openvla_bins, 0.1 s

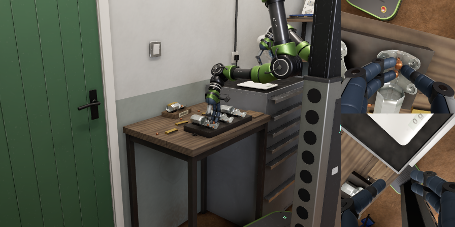R 565 -292 1940, 2 96 28, 100 -3 3, 39, tips 0 -29 145, 12 28 146, -12 28 146. L 207 32 1618, 1 96 28, -59 23 -77, 6, tips 0 13 145, 12 -12 146, -12 -10 146. Base. Camera 558, -2 -96 -28

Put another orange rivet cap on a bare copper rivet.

128 128 128 128 128 128 79 128 128 128 128 128 128 128 128 128 128 130 129 128 128 128 8 128 128 128 128 128 128 128 128 128 128 128 128
